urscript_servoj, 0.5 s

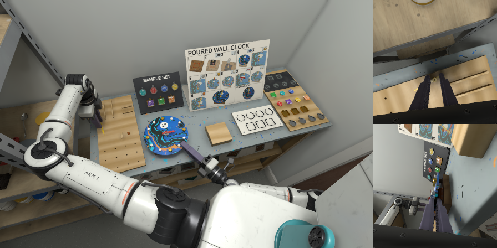R joints 48 0 -103 92 -55 -35 14, 336 309 42, 39 92 0, 0 0 -100, 6. L joints 39 94 -49 66 -88 82 -88, 299 725 28, -4 8 -100, 88 48 0, 24. Torso joints 346. Base. Camera 23 207 744, 51 16 -85, 36 -93 4
servoj([0.8357, -0.0031, -1.8038, 1.6113, -0.9631, -0.6058, 0.2524]) # right
rq_move(243) # right
servoj([0.6721, 1.6462, -0.8543, 1.1573, -1.5340, 1.4330, -1.5320]) # left
rq_move(207) # left
set_torso([0.346])
set_base([0.000, 0.000, 0.0000])

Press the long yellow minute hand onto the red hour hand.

servoj([0.8349, -0.0037, -1.8040, 1.6099, -0.9658, -0.6059, 0.2528]) # right
rq_move(255) # right
servoj([0.6750, 1.6477, -0.8483, 1.1578, -1.5367, 1.4417, -1.5324]) # left
rq_move(255) # left
